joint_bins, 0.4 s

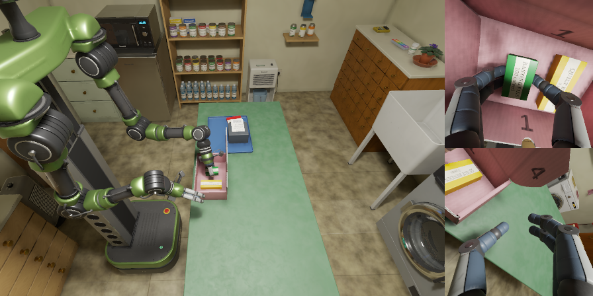R joints -4 -19 132 17 -92 30, 474 -172 977, 82 -2 -58, 49 -51 71, 32, tips 0 -25 145, 12 24 147, -12 24 146. L joints -15 5 97 34 -80 111, 524 52 872, 14 2 -99, 15 -99 0, 40, tips 0 28 145, 12 -28 146, -12 -30 146. Torso joints 684. Base. Camera 577 -684 1870, 1 67 -74, 100 -2 -1

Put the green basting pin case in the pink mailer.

128 128 128 128 128 128 64 128 128 128 128 128 128 128 128 128 128 128 125 128 130 126 51 128 128 128 128 128 128 128 128 128 128 128 128 128
